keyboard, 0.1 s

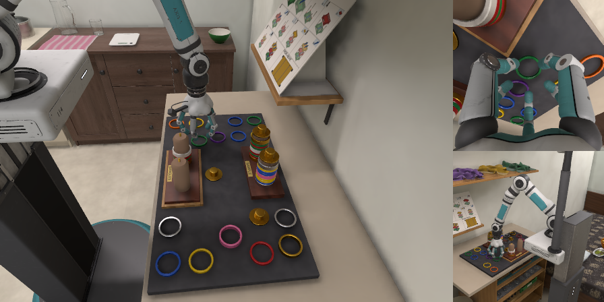R -83 573 738, 0 100 0, 20 0 98, 62, tips 0 -39 146, 37 -12 146, 23 31 147, -23 32 147, -38 -13 147. Base. Camera 1464, 2 67 74, 100 -3 0

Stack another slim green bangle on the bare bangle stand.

> f1
